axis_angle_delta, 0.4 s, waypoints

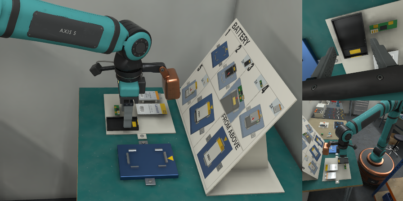R 684 61 38, 0 0 -100, 39 92 0, 66. Camera 212 -779 716, 46 70 -54, 86 -50 7

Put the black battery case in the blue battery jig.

position: -0.1 0.1 -1.6; rotation: 0.48 0.70 -0.53 0.1
